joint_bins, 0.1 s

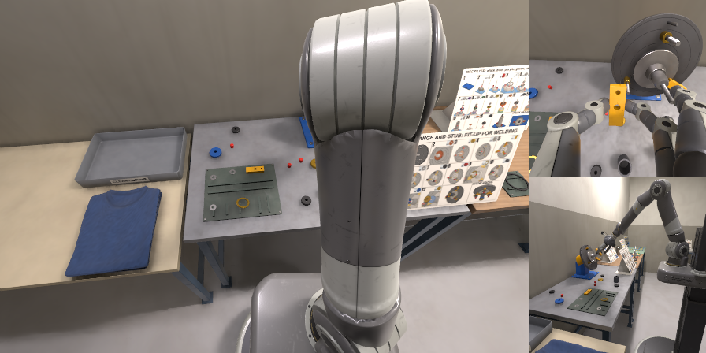R joints -37 21 -54 120 79 31 -7, 684 -55 1148, 69 8 -72, 10 -99 -1, 20, tips 0 -24 175, 30 95 176, 0 19 177, -30 94 176. Torso joints 834. Base. Head 0 54. Camera 13 156 1694, 59 0 -81, 0 -100 0

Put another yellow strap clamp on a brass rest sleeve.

139 132 130 125 147 142 102 8 128 128 128 128 128 128 128 128 128 128 128 128 128 128 128 128 128 128
